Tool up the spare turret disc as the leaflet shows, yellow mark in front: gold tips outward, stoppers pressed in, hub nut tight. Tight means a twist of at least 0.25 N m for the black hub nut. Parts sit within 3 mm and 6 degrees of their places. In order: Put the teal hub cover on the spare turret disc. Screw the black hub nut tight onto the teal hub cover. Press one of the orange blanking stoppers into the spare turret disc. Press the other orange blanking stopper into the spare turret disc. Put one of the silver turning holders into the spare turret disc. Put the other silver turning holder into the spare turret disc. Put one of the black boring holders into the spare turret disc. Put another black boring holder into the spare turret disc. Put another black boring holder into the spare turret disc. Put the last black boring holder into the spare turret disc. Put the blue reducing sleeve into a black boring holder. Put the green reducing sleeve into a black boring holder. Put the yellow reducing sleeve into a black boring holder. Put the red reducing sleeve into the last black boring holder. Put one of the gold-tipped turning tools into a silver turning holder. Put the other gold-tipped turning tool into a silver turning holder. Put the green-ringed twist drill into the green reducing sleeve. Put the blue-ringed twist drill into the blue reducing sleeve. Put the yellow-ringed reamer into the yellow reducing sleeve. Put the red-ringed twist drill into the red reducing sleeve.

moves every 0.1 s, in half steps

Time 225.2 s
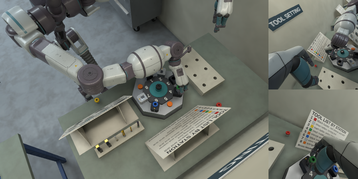C562 R546748388500600500527500404023t522536653i534580654m509579654e434681365 L588679439500600500507500600026t521474653i522410655m509446592e527675537

R499504498
R498510501
R500514500t500512497m500496498
R500512500
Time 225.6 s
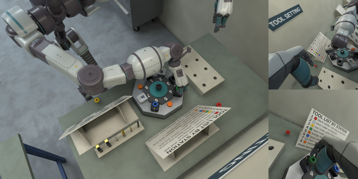C562 R546750388499600500527501404023t521536653i534580654m509579654e434683365 L588679439500600500507500600026t521474653i522410655m509446592e527675537

R500514500
R500514500
R500516500
R500516500
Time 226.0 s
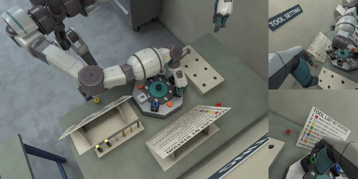C562 R546754388499600500527501404023t521536653i534580654m509579654e434685366 L588678439500600500507500600026t521474653i522410655m509446592e527675537

R500516500
R500512500
R500508500
hold
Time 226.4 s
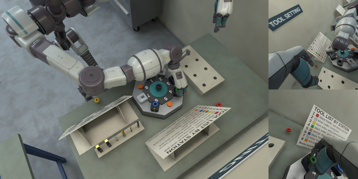C562 R546756388500600500527501404023t521536653i534580654m509579654e434686366 L588678439500600500507500600026t521474653i522410655m509446592e527675537

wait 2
Rt501506499i499497500m500498500
Rt500501500i500499500m500499500
Rt500499500i500501500m500501500
hold
Rt500500499i500502500m500501500
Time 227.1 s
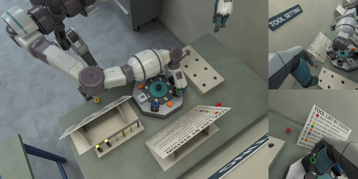C562 R546756388500600500527500404027t521534653i534581654m509580654e434686366 L588679439500600500507500600026t521474653i522410655m509446592e527675537

Rt500499500m500502500
Rt500496500i500506500m500506500
Rt501494500
Rt501496500
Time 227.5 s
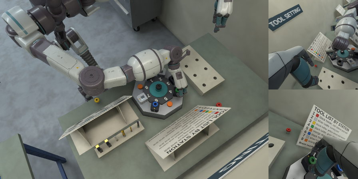C562 R546756388500600500527501404037t521529653i534586654m509586654e434686366 L588679439500600500507500600026t521474653i522410655m509446592e527675537

hold
R500498500m500501500
R500484500
R496466501500498500500e496476491
R485448503500492500500e486466476
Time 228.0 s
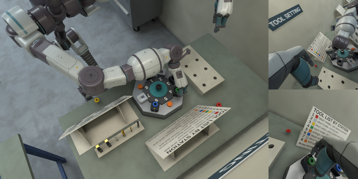C562 R545752388500600500528500404038t521528653i534587654m509587654e434684365 L588679439500600500507500600026t521474653i522410655m509446592e527675537

R469444504500488500500e473466460
R446460505500480500500e457476442
R426484509500472500500e443488430
R413504510501466502500e433496425
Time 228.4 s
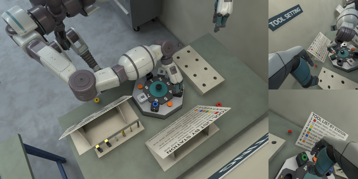C562 R535744389501600500541499409039t522528653i534587654m509587654e425679354 L588678439500600500507500600026t521474653i522410655m509446592e527675537

R405514513501462502500e425500425
R402514513501462502500e420500428
R401516514502462503500e418502432
R402514513502460503500e417500438
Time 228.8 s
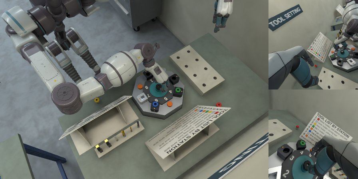C562 R515747392501600499565499424039t522528653i534587654m509587654e409679339 L588678439500600500507500600026t521474653i522410655m509446592e527675537

R403516510501460502500e415500442
R404514507501462502500e413500445
R402516505502462503500e407502447
R403516503504462502500e403500452
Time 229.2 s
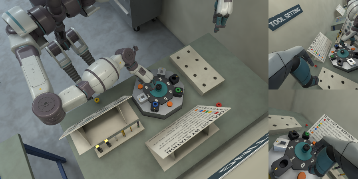C562 R494749394500600499584499445039t522528653i534587654m509587654e390678327 L588679439500600500507500600026t521474653i522410655m509446592e527675537

R402516501503460501500e398498455
R401516496501460502500e397498461
R402516494501462502500e392498464
R404516490502462503500e384498467
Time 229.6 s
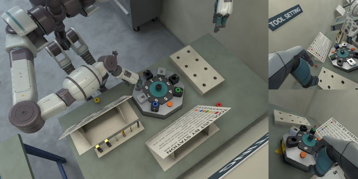C562 R474752394501600499596499471039t522528653i534587654m509587654e369678319 L588678439500600500507500600026t521474653i522410655m509446592e527675537

R403516488502460503500e381492474
R403514485503460501500e376486480
R404516483503462501500e375486485
R405516480501462502500e373484491
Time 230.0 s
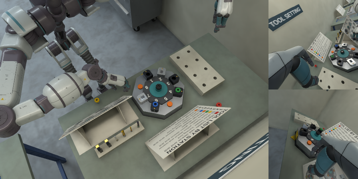C562 R453755391500600500600500500039t522528653i534587654m509587654e343676314 L588679439500600500507500600026t521474653i522410655m509446592e527675537

R403514478501462502500e377478500
R404514475501462502500
R404516475502462503500
R407514476502462503500
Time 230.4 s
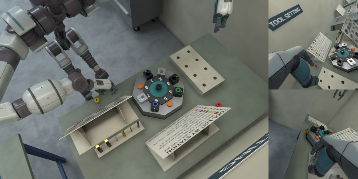C562 R433758387500600499596500528039t522528653i534587654m509587654e317672316 L588679439500600500507500600026t521474653i522410655m509446592e527675537

R411516478501462502500
R426526480503468501500e422488521
R444536485502478503500e451496513
R469540490502488503500e480506506
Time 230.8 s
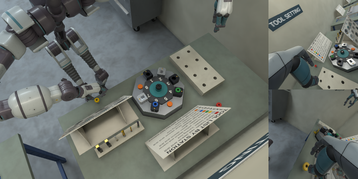C562 R416763383500600500587500549039t522528653i534587654m509587654e300669320 L588678439500600500507500600026t521474653i522410655m509446592e527675537

R488538496501494502500e500508500
R496524498
hold
hold
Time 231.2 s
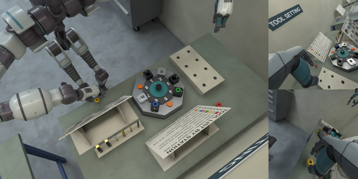C562 R415768382500600501586500551039t522528653i534587654m509587654e299671320 L588679439500600500507500600026t521474653i522410655m509446592e527675537

hold
hold
hold
hold
R500514500
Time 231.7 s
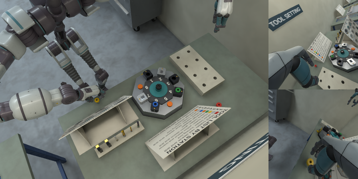C562 R415768382500600501586500551039t522528653i534587654m509587654e300671320 L588679439500600500507500600026t521474653i522410655m509446592e527675537

R497528499498498501500
R497532499
R500524500
R500514500
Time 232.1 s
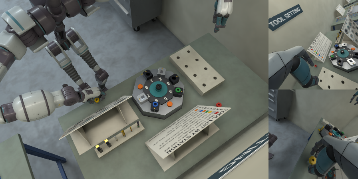C562 R415774382499600500585501552039t522528653i534587654m509587654e302673319 L588679439500600500507500600026t521474653i522410655m509446592e527675537

hold
hold
hold
Rt500503500i500497500m500497500
Rt500505500i500496500m500495500
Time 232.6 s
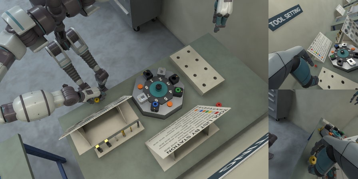C562 R414774382499600500586501552037t522529653i534586654m509587654e302673319 L588678439500600500507500600026t521474653i522410655m509446592e527675537

Ri500496500
Rt500504500i500496500m500495500
Rt500504500i500496500m500495500
Ri500496500m500495500
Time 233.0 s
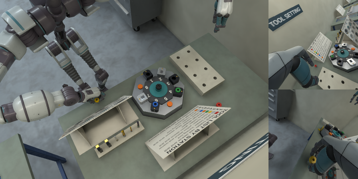C562 R414774382499600500586501552027t522534653i534581654m509581655e302673319 L588679439500600500507500600026t521474653i522410655m509446592e527675537

Rt500499500i500495500m500501500
Rt500502499i499499500m500498499
Rt500508498i499499499m500496498
Rt501510498i499499499
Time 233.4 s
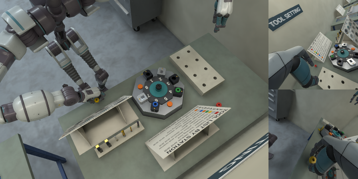C562 R414774382499600500586501552025t522534653i534580655m509580654e302673319 L588679439500600500507500600026t521474653i522410655m509446592e527675537

R502496499i500497499
R503484501m500496499
R506468501500502500500
R523454506500506500500t500507498
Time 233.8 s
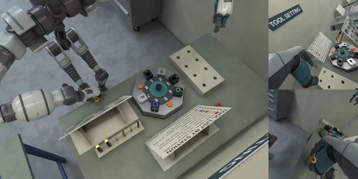C562 R415771382499600500586501551024t522535653i534580654m509580655e301672319 L588679439500600500507500600026t521474653i522410655m509446592e527675537

R544448511500512500500
R570456518500520500500t500509498i499496499m500494498e570488482
R591468521500528500500t500510498i499495499
R601472521500530500500t500511498
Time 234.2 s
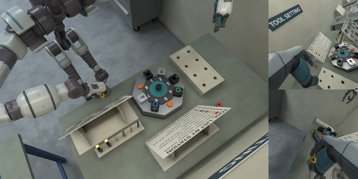C562 R429762385499600500592501539024t522535653i534580654m509580655e314671316 L588678439500600500507500600026t521474653i522410655m509446592e527675537

R602472523499530498500
R600472524499530498500e613512492
R600472524499530498500e617508498
R602472523499530498500e616508504
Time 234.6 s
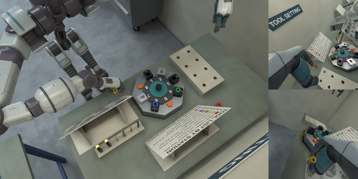C562 R450756390498600501598502517024t522536653i534580655m509580655e339673314 L588678439500600500507500600026t521474653i522410655m509446592e527675537

R603472525499530498500e614506508
R603472525499530498500e617506516
R602472523498530497500e614504522
R600472524498530497500e613500528
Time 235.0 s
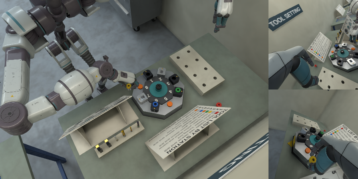C562 R472751395498600501600502495024t522536653i534579655m509580655e364674317 L588679439500600500507500600026t521474653i522410655m509446592e527675537

R600472524499530498500e613494535
R600474524499530498500e613494542
R602472523499530498500e609492547
R602472523499530498500e604494551
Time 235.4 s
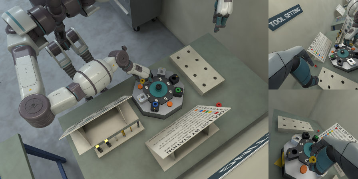C562 R494745400499600501596501473024t522536653i534579655m509580655e387672325 L588679439500600500507500600026t521474653i522410655m509446592e527675537

R602470523497530499500e603492556
R602472523497530499500e599490561
R602472526499530498500e595490566
R602472523499532498500e591488571
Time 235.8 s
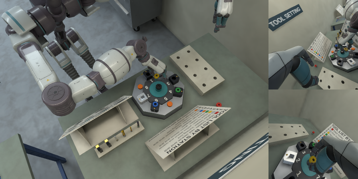C562 R516739405499600501588502452024t522536653i534579655m509580655e408670338 L588678439500600500507500600026t521474653i522410655m509446592e527675537

R599474522499530498500e590492577
R594488521497528499500e580498576
R584506518496524498500e571508573
R564530513498518497500e553520558
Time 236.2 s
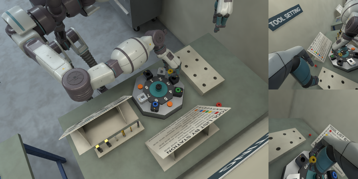C562 R536737410499600501576502435024t522536653i534579655m509580655e426670354 L588678439500600500507500600026t521474653i522410655m509446592e527675537

R542552508499512498500
R521552503499506498500e517548522
R506540498e503556508
R501522497499500498500e494540499
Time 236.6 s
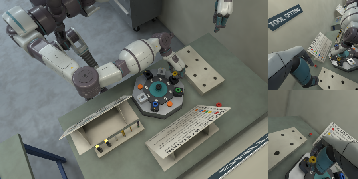C562 R542746411499600501572501431024t522536653i534579655m509580655e430680360 L588679439500600500507500600026t521474653i522410655m509446592e527675537

hold
hold
hold
hold
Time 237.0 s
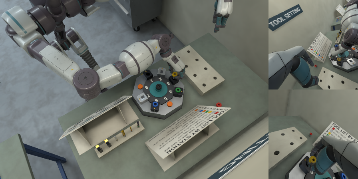C562 R542747411500600501572501431024t522536653i534579655m509580655e430681360 L588679439500600500507500600026t521474653i522410655m509446592e527675537

hold
hold
R497500499
R497502499500502500500
hold
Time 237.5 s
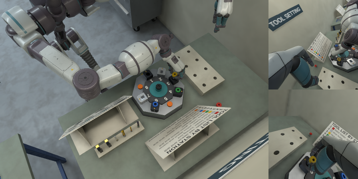C562 R542748411500600501572501430024t522536653i534579655m509580655e430682359 L588679439500600500507500600026t521474653i522410655m509446592e527675537

R500504500
R500506500
R500510500
R500510500t502510497
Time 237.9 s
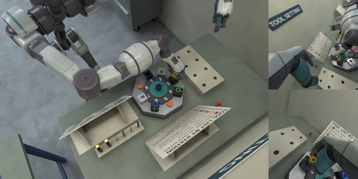C562 R542749411500600501571501430024t522536653i534579655m509580655e430683360 L588679439500600500507500600026t521474653i522410655m509446592e527675537

R498512501
R500514500
R500516500e498524501
R500516500e497534502
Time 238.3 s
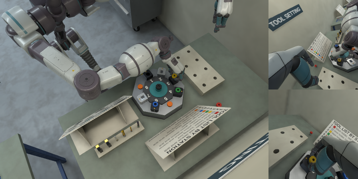C562 R542752411500600501571501430024t523536653i534580655m509580655e430686360 L588678439500600500507500600026t521474653i522410655m509446592e527675537

R500516500e497534502
R500514500
R498514501
hold
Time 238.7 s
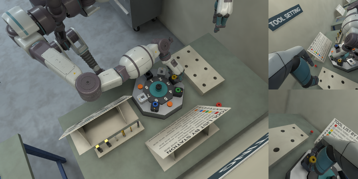C562 R541756411500600501571501430024t523536653i534580655m509580655e429691360 L588679439500600500507500600026t521474653i522410655m509446592e527675537

R500502500
Rt500510498
hold
Rt500508498i499496499m500495498
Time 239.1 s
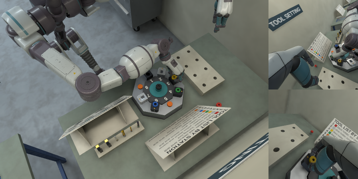C562 R541756411500600501571501430024t522535653i534579655m509580655e429691360 L588678439500600500507500600026t521474653i522410655m509446592e527675537

Rt500503499i500499499m500498499
Rt501500500i500501500m500501500
Rt501500500
Rt500500499i500501500m500502500
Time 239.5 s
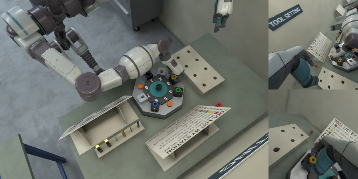C562 R541756411500600501571501430027t523534653i534580654m509581655e429691360 L588678439500600500507500600026t521474653i522410655m509446592e527675537

Rt500499499i500502500
Rt500497500i500504500m500503500
Rt499494500i500507500m500507500
Rt499496500i500507500m500505500
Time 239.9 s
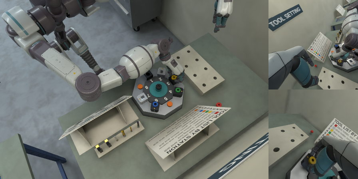C562 R541756411500600501571501430036t522530653i534586654m509586654e429691360 L588679439500600500507500600026t521474653i522410655m509446592e527675537

Rt499498500i500506500
Ri500501500
R500498500t499500501i500499500 L499502498t500499500i500501500
R499484498i500498500 L503512491500498500500
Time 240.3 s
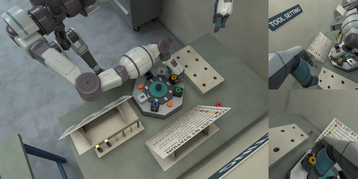C562 R541756411500600501571501430039t522529653i534588654m509587654e429691360 L588679438500600500507500600025t521474653i522411655m509446592e527675537

R497466495500498500500 L507526478500496500500
R487458480500494500500 L512544463499492498500t500499500e502512492
R475460459500490500500 L514562449499486498500e502516489
R459462436500484500500 L518572440499484498500
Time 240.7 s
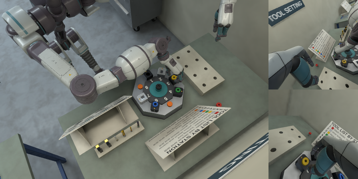C562 R538747405500600500575500434038t521529654i534587654m509587654e425687355 L591689430500600500500500600024t521473653i522411655m509446592e528677535

R448462419500480500500e425474420 L519578434497484499500
R443464408500478500500e416474419 L520580433497484499500
R443464408500476500500e409476422 L520580433499484498500
R443464411501476502500e406480428 L520580436499482498500
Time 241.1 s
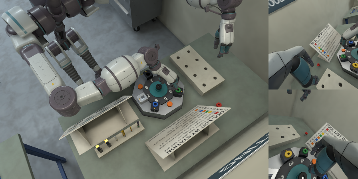C562 R526739386500600499585499448038t521529654i534587654m509587654e408682338 L595706416500600499488500599024t521473653i522411655m509446592e529683528

R439462413501478502500e402478433 L520580436498482497500
R435462414503478501500e402480440 L520580436496484498500
R433464415503478501500e398482445 L521580435496484498500
R430462417501476502500e394482450 L520578433498482497500
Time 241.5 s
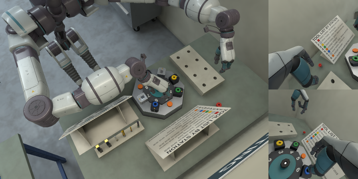C562 R512731368500600500593500463038t521529654i534587654m509587654e387677325 L599723402501600498476502597024t521473653i522411655m509446592e529690518

R426462422500476500500e397482458 L520580433498482497500
R424462426500478500500e396482464 L520582436499484498500
R422464430501478502500e395484469 L520580436499484498500
R417464433501476502500e394486475 L520580433496482498500
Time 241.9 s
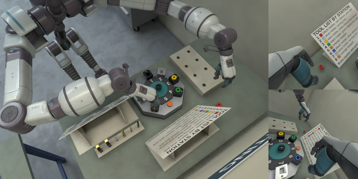C562 R495723353500600499598499479038t521529654i534587654m509587654e364674317 L603740388501600497464503593024t521473653i522411655m509446592e528696506

R413464435501476502500e396488481 L521582435496482498500
R413462438501478502500e396488485 L521580435498482497500
R412462441501478502500e400490490 L520576436498484497500
R410466442503478501500e406494496 L517578443498486497500
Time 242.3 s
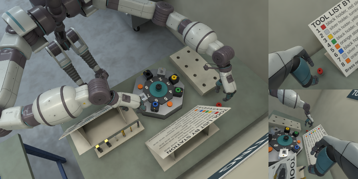C562 R476716340501600499600499496038t521529654i534587654m509587654e342671314 L607757375501600496453504588024t521473653i522411655m509446592e525701490

R416466443503478501500e406494500 L516572453498488497500
R427474453501482502500 L510556469499492498500
R445488465501486502500 L505538487501496497500
R467510479502492503500 L502524499501498497500
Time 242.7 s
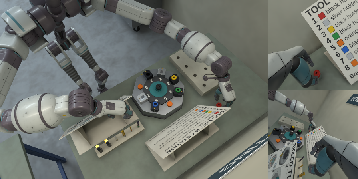C562 R462711331501600500600499508038t521529654i534587654m509587654e325671315 L609768369502600496449504586024t521473653i522411655m509446592e522705479

R485518488501496502500 L503508501
R497514495
hold
R500502500
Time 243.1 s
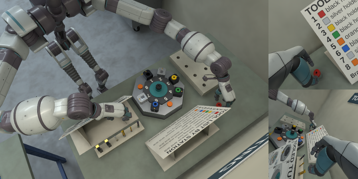C562 R461714330501600500600499509038t521529654i534587654m509587654e323672315 L609768369503600496449505586024t521473653i522411655m509446592e522705479

hold
hold
hold
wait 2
L502514499
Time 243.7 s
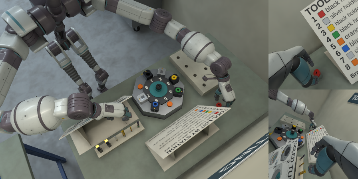C562 R461714330500600500600500509038t521529654i534587654m509587654e323672315 L609768369503600496449505586024t521473653i522411655m509446592e522705479

L501528497
L501532497
L501524497
L500514500
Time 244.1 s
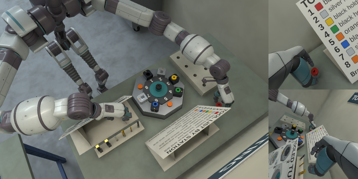C562 R461714330500600500600500509038t521529654i534587654m509587654e323672315 L609774369503600496449505586024t521473653i522411655m509446592e520707477

hold
hold
hold
Lt500499500i500503500
Lt500495500i501507500
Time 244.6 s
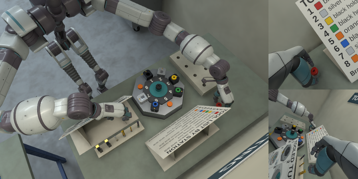C562 R461714330500600500600500509038t521529654i534587654m509587654e323672315 L609774369503600496449505586023t521473653i522412655m509446592e520708477

hold
Lt500496500i501507500
Lt500501500i500506500
Li500506500
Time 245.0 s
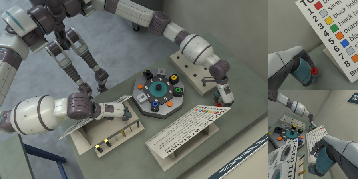C562 R461714330500600500600500509038t521529654i534587654m509587654e323672315 L609774369503600496449505586016t521469653i523419655m509446592e520708477

Lt500496499i500504498
Lt501489498i501507497m500500497
Lt501485497i501510497m500501496
L500500500500498500500t501487497m500500496
